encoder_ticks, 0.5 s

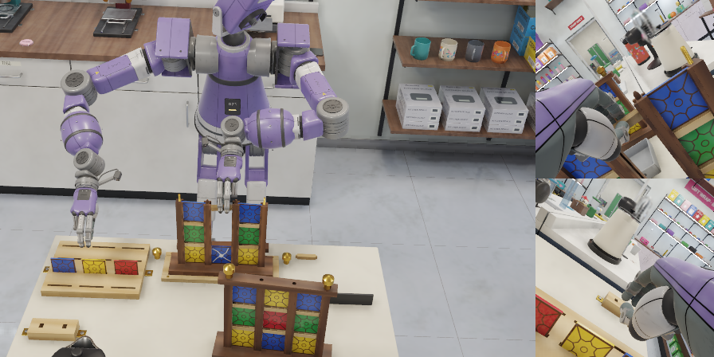R joints 66 69 -69 92 17 -21 66, 586 -370 129, 42 2 -91, 91 4 42, 13, tips 20 63 113, 21 90 125, 4 91 125, -10 38 59. L joints 100 26 -98 115 17 -87 96, 531 1 223, 41 0 -91, -91 1 -41, 6, tips 22 -65 111, 21 -87 125, 4 -86 125, -10 -38 59. Torso joints 492. Base. Camera 2001 85 1367, -81 2 -58, -1 100 5
2795,2833,1259,3095,2244,1811,2795,13,20,63,113,21,90,125,4,91,125,-10,38,59,3184,2341,933,3358,2246,1060,3145,6,22,-65,111,21,-87,125,4,-86,125,-10,-38,59,492,0,0,2048

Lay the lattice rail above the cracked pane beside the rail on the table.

2710,2827,1323,2945,2185,1949,2831,13,20,63,113,21,91,125,4,90,125,-10,37,59,3253,2425,984,3441,2333,1048,3096,0,23,-72,105,21,-79,125,4,-82,125,-10,-38,59,492,0,0,2048
